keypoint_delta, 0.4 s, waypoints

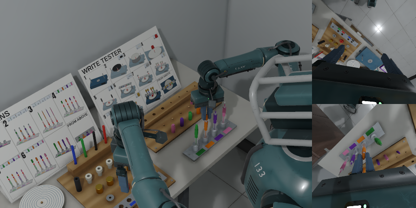R 143 1139 1191, 0 100 0, -95 0 -32, 10. L -102 931 766, 0 100 0, -27 0 -96, 110. Base. Camera 2134, -3 67 74, 100 4 0

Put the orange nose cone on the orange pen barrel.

R499500499494500504507500497 L500500500 B500500500
